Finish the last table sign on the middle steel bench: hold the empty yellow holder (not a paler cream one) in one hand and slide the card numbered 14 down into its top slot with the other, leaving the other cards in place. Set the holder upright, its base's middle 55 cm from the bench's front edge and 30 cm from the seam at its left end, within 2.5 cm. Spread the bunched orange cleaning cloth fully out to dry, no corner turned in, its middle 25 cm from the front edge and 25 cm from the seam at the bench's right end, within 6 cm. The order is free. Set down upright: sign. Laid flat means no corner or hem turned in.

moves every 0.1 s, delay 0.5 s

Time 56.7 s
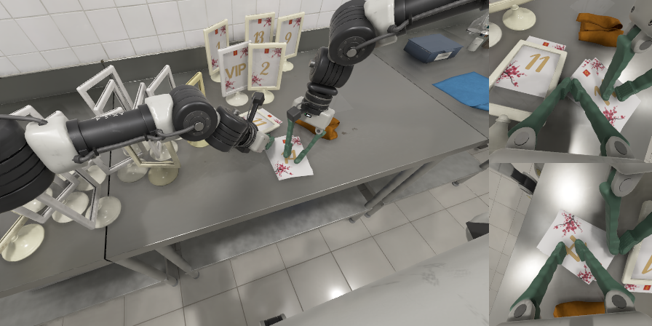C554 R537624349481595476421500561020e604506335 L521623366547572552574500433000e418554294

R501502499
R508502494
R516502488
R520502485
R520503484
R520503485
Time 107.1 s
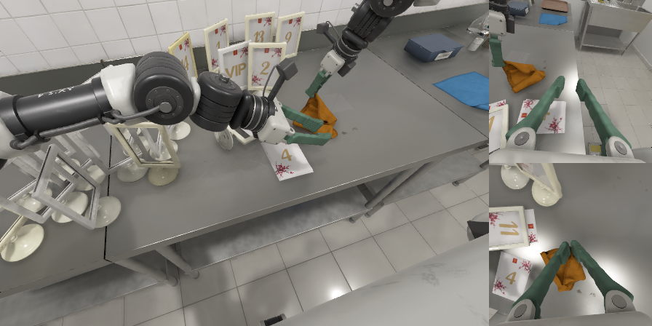C554 R556608405476594524571500571003e617508329 L545584337586547518521500402026e408544293

R504459480506502506500
R505463476505502505500
R504468473504502504500
R503472471504501504500
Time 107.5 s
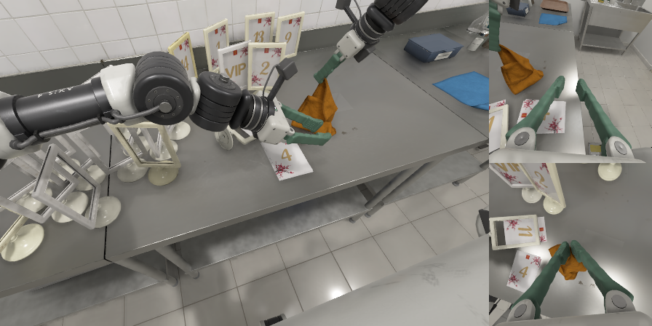C554 R558591401469589533573499569003e631505319 L545584337586547519521500402026e408544293

R502475469504501504500
R502476467503501503500
R503477466503502503500
R502478466503502503500
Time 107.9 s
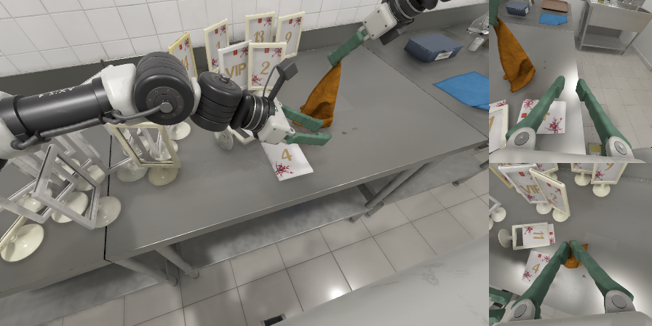C554 R561571392462582544575499566003e643504307 L545584337586547518521500402026e408544293

R502478466502501503500
R503479467502501502500
R504484471502501501500
R504488475501500501500
